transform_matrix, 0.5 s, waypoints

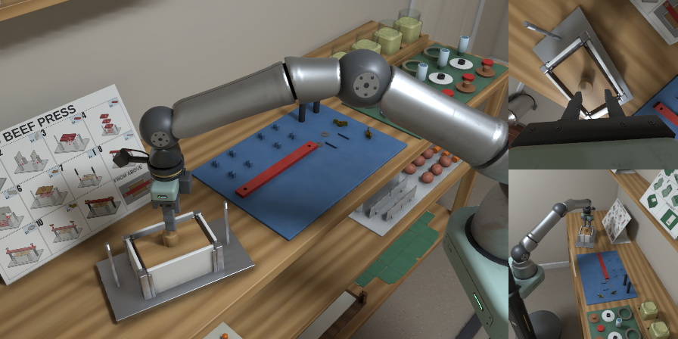R 721 -102 145, 2 -1 -100, -14 -99 0, 41. Base. Camera 624 676 892, -7 -77 -63, -99 10 -1
matrix: 0.990 -0.141 0.016 0.721 -0.141 -0.990 -0.006 -0.102 0.017 0.004 -1.000 0.145; gripper: 0.041
base: 0.000 0.000 0.000

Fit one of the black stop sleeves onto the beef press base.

matrix: 0.978 -0.127 0.165 0.613 -0.125 -0.992 -0.021 -0.256 0.166 0.000 -0.986 0.158
base: 0.000 0.000 0.001
